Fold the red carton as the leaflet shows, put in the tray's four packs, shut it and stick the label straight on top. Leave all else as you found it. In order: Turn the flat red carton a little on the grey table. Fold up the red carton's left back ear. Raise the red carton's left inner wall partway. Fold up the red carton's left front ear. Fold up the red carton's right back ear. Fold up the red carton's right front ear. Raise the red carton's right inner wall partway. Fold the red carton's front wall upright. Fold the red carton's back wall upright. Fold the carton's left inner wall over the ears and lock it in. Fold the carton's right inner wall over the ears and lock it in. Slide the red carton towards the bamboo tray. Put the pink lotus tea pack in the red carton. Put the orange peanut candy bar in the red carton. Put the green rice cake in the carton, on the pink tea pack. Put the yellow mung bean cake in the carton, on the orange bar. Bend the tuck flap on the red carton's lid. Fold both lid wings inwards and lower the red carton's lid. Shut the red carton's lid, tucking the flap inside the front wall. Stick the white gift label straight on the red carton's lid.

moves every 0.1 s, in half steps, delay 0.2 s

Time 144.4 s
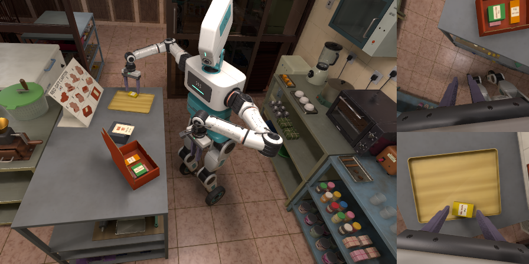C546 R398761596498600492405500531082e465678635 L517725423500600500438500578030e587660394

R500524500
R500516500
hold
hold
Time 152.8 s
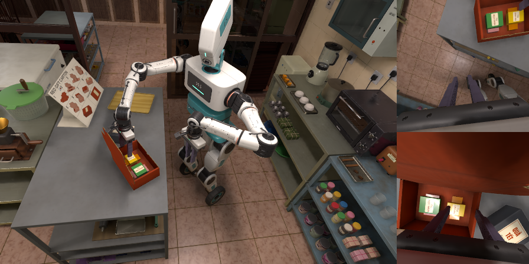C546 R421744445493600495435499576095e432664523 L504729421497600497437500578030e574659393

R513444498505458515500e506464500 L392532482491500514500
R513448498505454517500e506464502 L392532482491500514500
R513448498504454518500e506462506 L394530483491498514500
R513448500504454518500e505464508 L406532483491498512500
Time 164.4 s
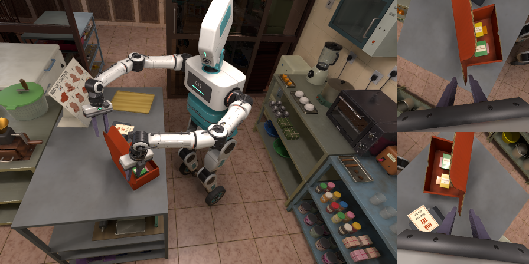C546 R393723450500597478424485436017e427659532 L445723388477597504576515564036e534663403

hold
hold
hold
hold
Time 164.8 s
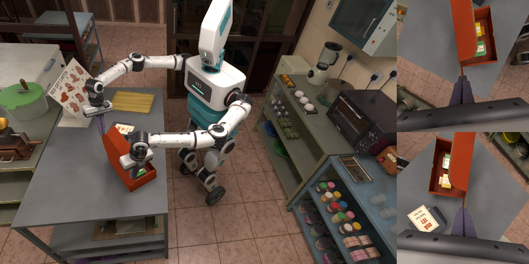C546 R393723450500597478425486436002e427659532 L446723388478597504576515564001e533663403

hold
R501500503500504500500 L501500503500498500500
R511500506496522501500 L510500508501480504500
R521498512491540501500 L519500518501460509500e550490473
R527498514490548498500 L520498522503452510500e549488477
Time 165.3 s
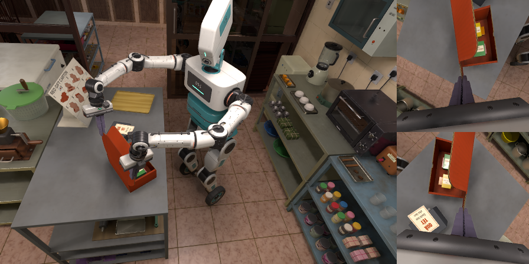C546 R394723450499597476420485442002e426659535 L446723388477597502571515569001e536663402

R528500512494550494500 L517500523506450506500e539488486
R526502510495550492500 L515504523509450505500
R527504508495550492500 L513504524509450505500
R528502506495550492500e502480513 L510502525509450505500
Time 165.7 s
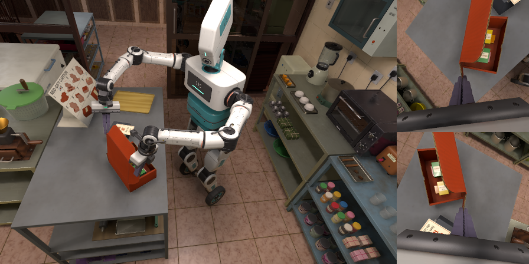C546 R400723453491595472404484475002e423656545 L450723393471596495540517590001e545660398

R528502506495550492500 L508502526509452505500
R527502501495550492500 L506504525509452505500
R526504499495550492500 L505506527509450505500
R527504497494550494500 L503506527509450505500
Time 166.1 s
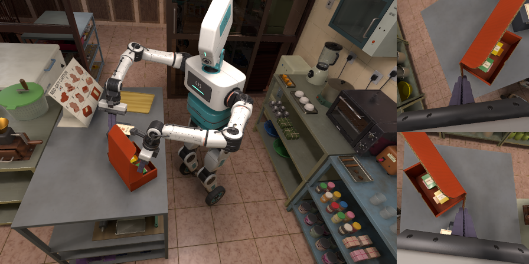C546 R405723454485595471402488513002e424652548 L452723398470595489504513599001e547659397

R525504496494550494500 L499506525509452505500
R524504494494550494500e509482480 L497504525509452505500e484490509
R524504492495550492500 L497506526509450505500
R522502491494548494500 L494504523508450507500
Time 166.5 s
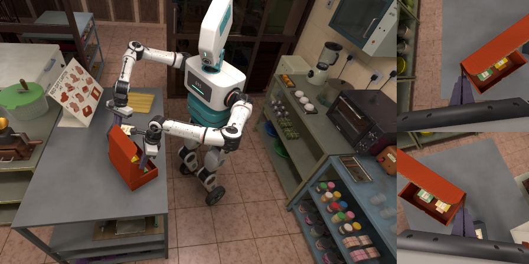C546 R411724453477594474416495554002e425649545 L452724404471594482462506592001e545658398

R520504490493546495500 L494506523506452506500
R519508494489538500500 L499508521500462511500
R520512503487526508500 L505514521494474517500
R521518512481514518500e502484513 L512520519486486522500
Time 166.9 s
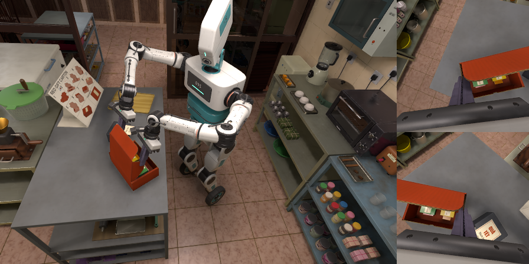C546 R415726451472593476435500576002e427647541 L451726409472593476436501577001e541657400

R520524516479506524500e500486517 L519524518480496525500e523504489
R519528518478500526500 L522530516478500526500e520510490
R517528517480500527500 L518532515478500526500
R516530514480502527500 L517534512478500526500
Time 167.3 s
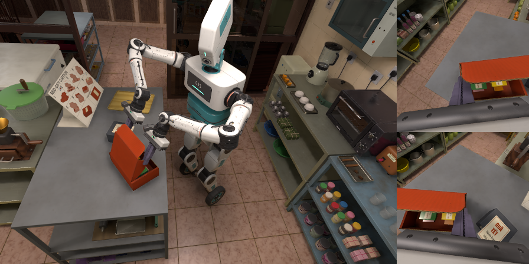C546 R420731454455581463439502579002e427645544 L455730413457582462432499573001e545659398

R515532512478502526500 L517534512478498526500
R513534511478500526500 L516536510478498526500
R510534508478500526500 L512536509478500526500
R509532505479500524500e494580476 L509536505480500527500e476556508
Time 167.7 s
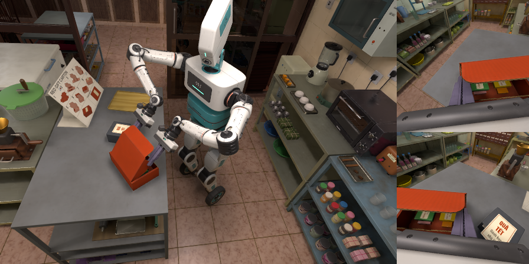C546 R423738458440563450438503579002e425654541 L458737416441563449433497574001e544668398

R507528505481502523500e495586485 L507532505481500523500
R503516503489500513500e497552497 L503520503489500513500
hold
hold
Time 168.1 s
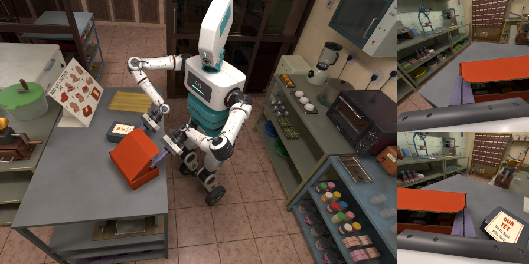C546 R425744459431545443438504578002e424670538 L460743417432545442433496574001e540678400

R501498498
L500500500
hold
hold
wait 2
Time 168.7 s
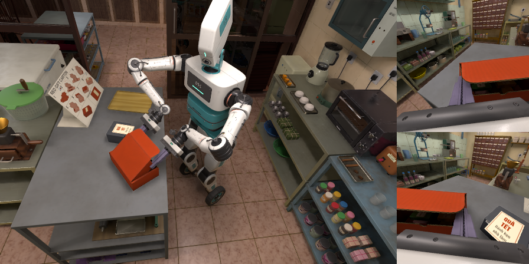C546 R424743459432546443438504578002e424670538 L460743417433546442433496574001e540678399

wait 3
L500500500500500500540
L500500500500500500540
L500500500500500500540
L500500500500500500540
L500500500500500500540
L500500500500500500540
L500500500500500500540
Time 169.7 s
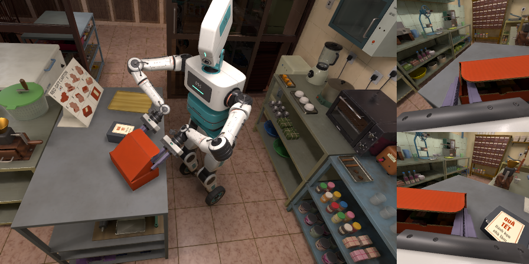C546 R425743458432546443438504578002e424669538 L460743417433546442433497574041e540677399

L500500500500500500540
L500500500500500500540
L500500500500500500538
hold
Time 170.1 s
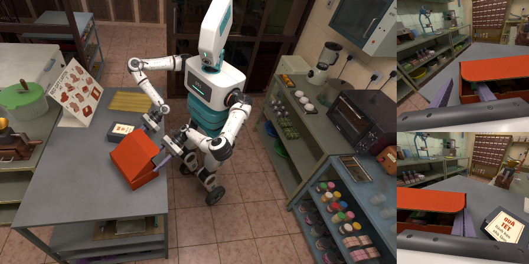C546 R425743458432546443438504578002e424669538 L460743417433546442433497574090e540678399

hold
hold
L507496505
L517490512498502499500
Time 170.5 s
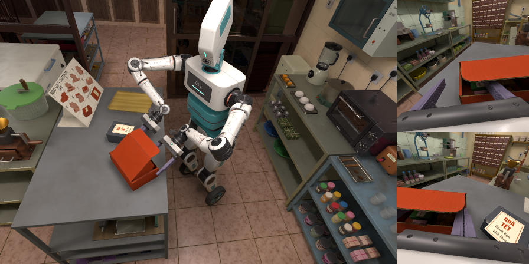C546 R425743458432546443438504578002e424669538 L460743417433546442433497574110e540678399

L531484515
L542480513499502496500
L554482486505502493500e556466475
L565492449512502491500e611460464
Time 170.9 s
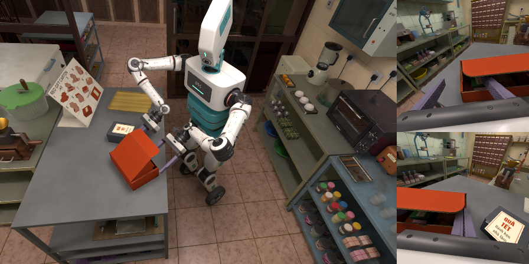C546 R425743458432546443437504578002e424669538 L466740420433547442434498575110e543677398

L561500431521502489500e655474467
L547496428526502486500
L518486438530504483500
L483476452537506479500
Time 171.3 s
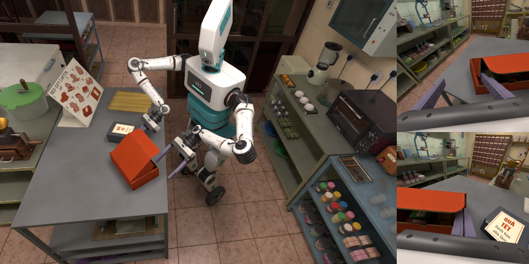C546 R425743458432546443437504578002e424669538 L479738405437562453435492576110e572669392

L463470461542506479500
L455466467542506479500e490458505
L450472480541508481500e465476502
L441482498541508481500
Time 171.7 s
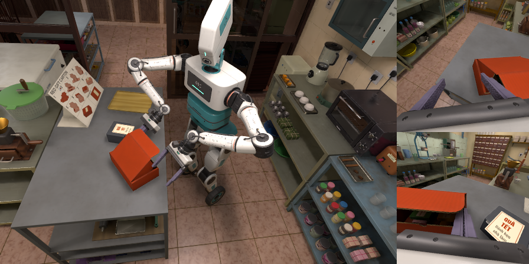C546 R425743458432546443437504578002e424669538 L472733397446580474436481575110e578659394

L431496520538510482500
L418512545535510485500
L411524564533510486500
L410530572529510489500
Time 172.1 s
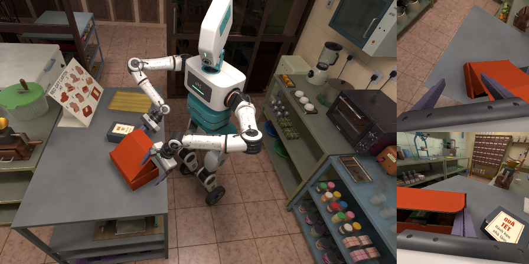C546 R425743458432546443438504578002e424669538 L455732402457590505439467572110e561658394

L424536562522508491500e405532527
L455544537515504495500e439528521
L479544516
L495538502
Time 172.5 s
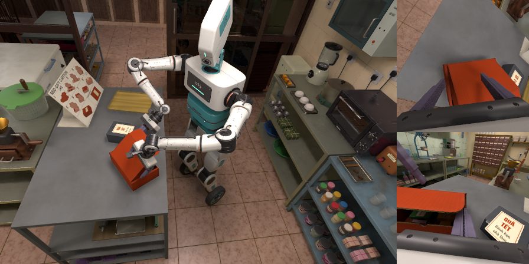C546 R425743459432546443438504578002e424669538 L441739413463591521440460569110e540665400

L499532497
L503532499
L504536499
R499498497 L504536499
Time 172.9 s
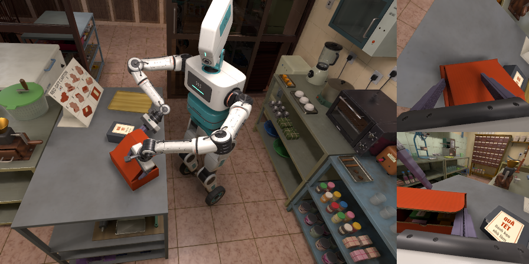C546 R425743459432546444438504578002e424669538 L440743414462590521440459568109e539668400

L504536499501504498500
hold
hold
R499498497497500501518
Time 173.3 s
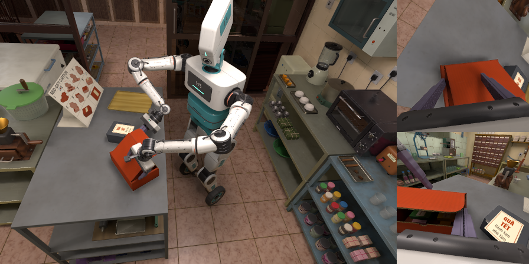C546 R425743459432546443438504578002e424670538 L440743414463591521439460568109e538668400

hold
hold
hold
hold
hold
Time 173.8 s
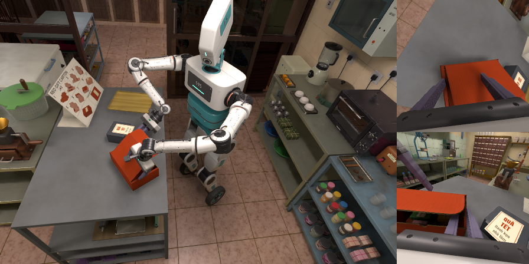C546 R425743459431545443438504578020e424670538 L440743414463591520439460569109e538668400

R501500503
R509494510504498501500e495512515
R513488524506498502500e490512526
R510486542506496502500
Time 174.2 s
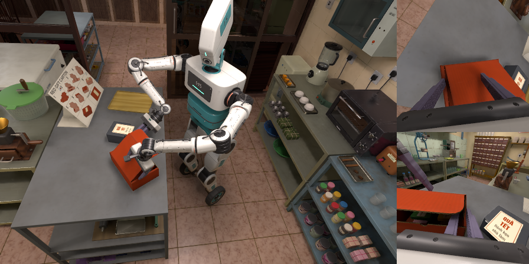C546 R426742460432545443437503578020e424671539 L440743414463591520439460569109e538668401

R503480552506496500500
R493474555509498493500
R496460547515500482500e495436566
R516434533522502474500e502408560
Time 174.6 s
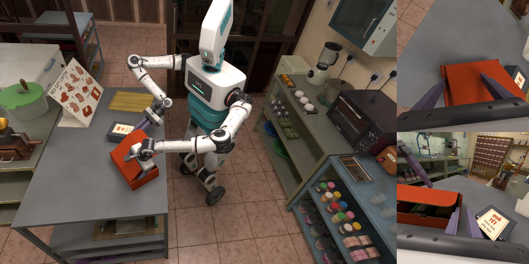C546 R427737471434549444435500576020e421667550 L440743414463591520439460569109e538667401

R536422513525500471500e514406537
R550430492525500473500
R559450466519500477500
R569474433514500484500e528462410
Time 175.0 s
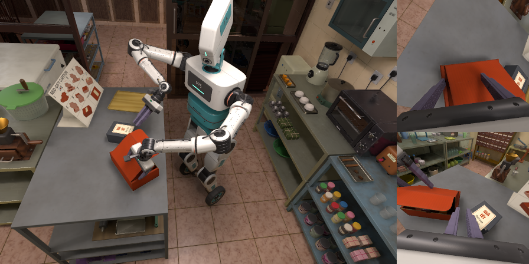C546 R434722475445569454436500577020e423648558 L440743414463591520439460569109e538667401

R575494410508500490500e540478378
R578502401505500493500e547492375
R571506404504500495500e548504390
R555510418503500497500e542512413
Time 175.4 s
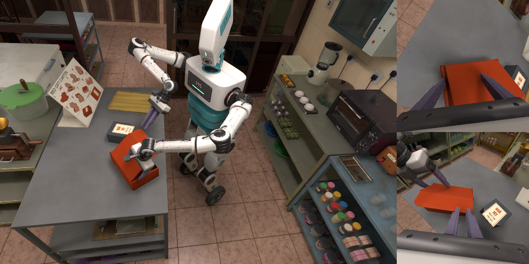C546 R451718458451577459436500577020e431643535 L440743414463591520439460569109e538667401

R533518438e529514443
R506524460499498497500e515514471
R491530478e499518491
R493536491e496520494
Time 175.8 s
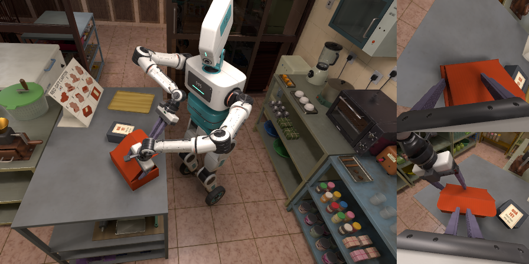C546 R459721445452579461436500577020e438646520 L440743414463591520439460569109e538667401

R499542497 L504536499500504500500
R500542500
R497544497 L504536499501502498500
R496544494 L504536499501502498500
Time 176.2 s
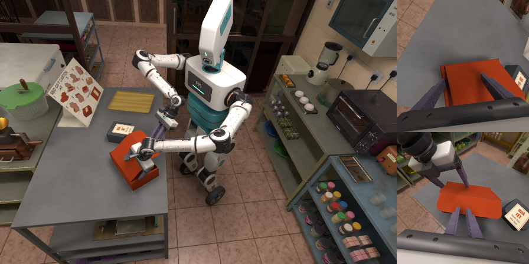C546 R459729445453578460436500577020e438650519 L440744414464591519440462570109e537667401

R490544492
R485540488 L503534499502502501500
R481538482499500502500
R476534479495500507500e507516488 L503534497502502501500
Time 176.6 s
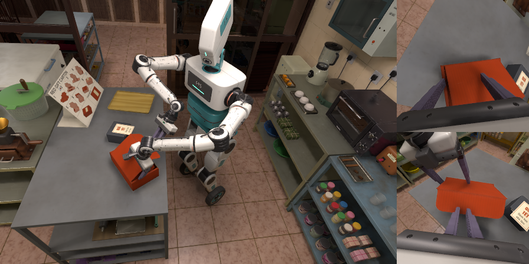C546 R457738444453579460435500576020e437656517 L440744414466593517439465571109e536667402

R473530475491500512500 L503534497
R471522475489500513500 L503534497504502501500
R474516478490500511500
R477510481492500510500
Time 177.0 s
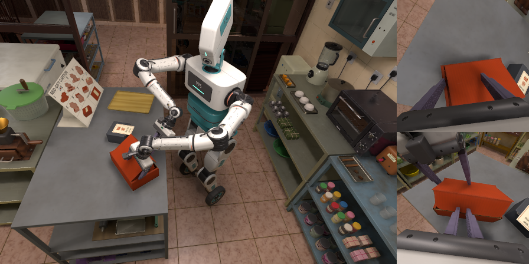C546 R453743440447573456435500576020e439660514 L440744414467593516439466572109e535666402

R484504486495500507500
hold
hold
R495502496 L503536499501502498500
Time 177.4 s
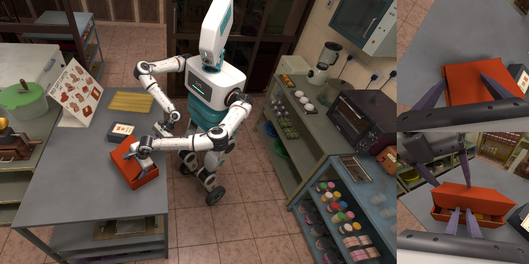C546 R451744438444568453435500576020e439661513 L440744414467593516439466571109e535666402

R498504499 L503538499496502494500
R499504502 L503538499494502494500
R501502503 L501538498492502493500
R501500503 L501538498492502493500
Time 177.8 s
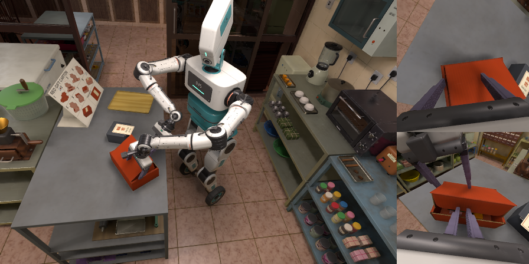C546 R451745439444568453435500576020e439662513 L440745414471595512438472573109e533666404

R502498507 L501538498490502492500
R502490518e498486506 L501538498491502490500
R504480531e493478512 L501538498491500490500
R501478543e486478522 L501536498488500491500
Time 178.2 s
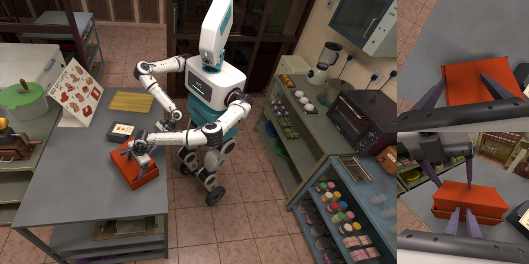C546 R453744441444568453435500576020e439661514 L439746415477597505437481575109e527664407

R494480551e480478531 L501536498488502491500
R474486561e473478546 L501536498489502490500
R455494567e462480563 L501534498489500490500
R440500572e456484580 L501534498490500492500
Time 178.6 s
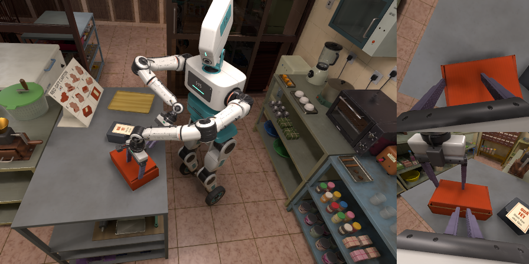C546 R451739453444568452435500576020e435656521 L439748415486599495436494577109e521663412

R439502569e462488582 L501532498492500493500
R461502543e478492554 L501528498495500496500
hold
R496504499
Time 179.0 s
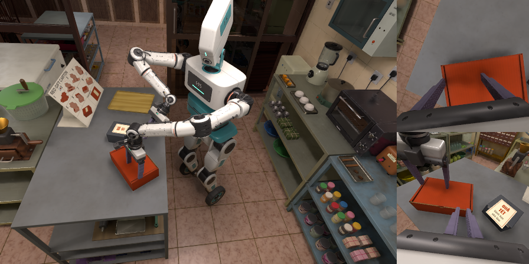C546 R441738466444568452435500576020e427653537 L439749415490599489436502577109e517663416

hold
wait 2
R497504497
R495506496
R494506498
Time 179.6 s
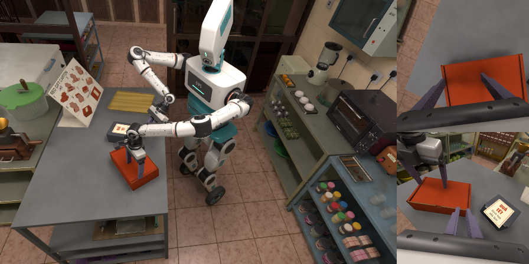C546 R440738467444568453435500576020e427653537 L439749415490599489436502577109e517663416

hold
hold
R496504499502500501506 L501524498
R488506509518498509500 L501504496
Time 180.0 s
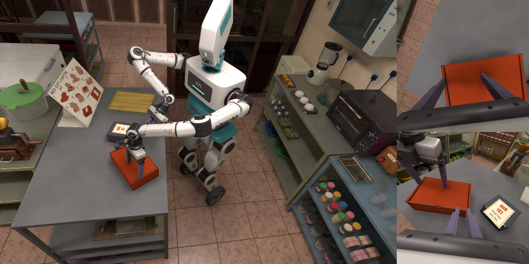C546 R440739466444568453435500576020e427653537 L439749415490599489436502577109e517663416

R482510519536496519500 L500482494496500499500e501480503
R480508525542494524500 L498460487495500502500e507470498
R482506525545494523500 L496446477495500509500e519466490
R482508525545494523500 L492450469493500512500
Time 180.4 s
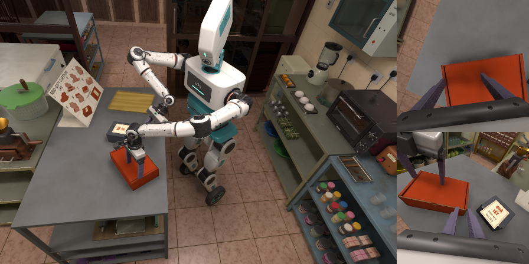C546 R437741469438570463435481573026e431650530 L439747414491599489436503577110e518660416

R480508525545494523500 L491456465493500512500
R482508527545494523500e535496451 L493472478497500509500
R482508527544494525500e538502448
R482510527544494525500e537512450
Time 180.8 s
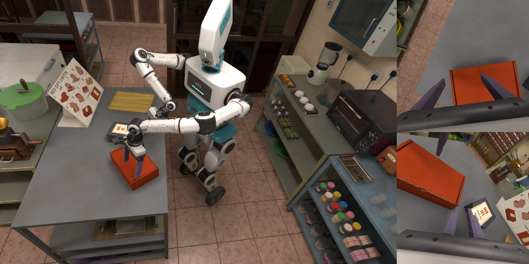C546 R433742476426566486438443555026e438648520 L437736408482597485436500577110e523655413

R482510525545494523500e536518453
R482508525543494522500
R482508525543494522500
R481512523539494521500
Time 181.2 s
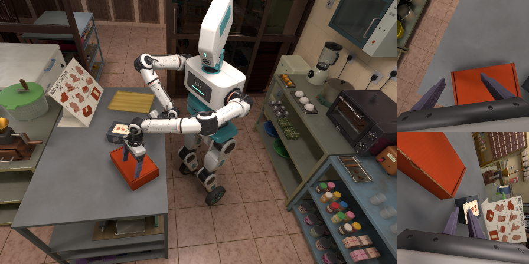C546 R429744481416554503449419528026e446651510 L437736408481597484436500577110e523655412

R482514519532496518500e515540476
R483520513519498511500e496544492
R485524507e489534502
R490516505502500501500e490518505
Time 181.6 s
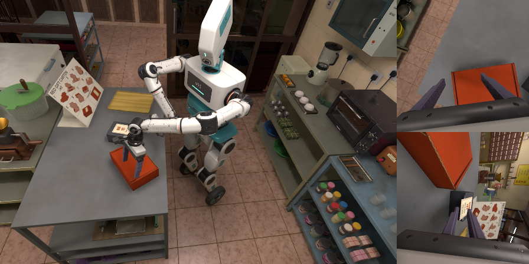C546 R425747485409541511459409506026e449660505 L437736408481597484436500577110e523655412

R497506501e497506501
hold
hold
hold
